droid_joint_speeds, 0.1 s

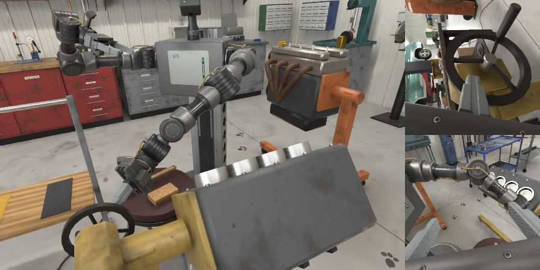R joints 91 40 -44 101 -68 42 -105, 472 -104 1207, -15 91 -37, 97 21 10, 110. L joints 89 4 -127 52 -10 -33 -151, 863 86 874, 94 -10 -32, -29 27 -92, 0. Torso joints 634. Camera 1243 499 1319, -83 -33 -44, -35 94 -4

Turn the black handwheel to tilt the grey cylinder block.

[0.00, 0.00, 0.00, 0.00, 0.00, 0.00, 0.00, 0.00, -0.05, -0.11, -0.02, -0.41, 0.13, 0.47, -0.06, 1.00, 0.000]
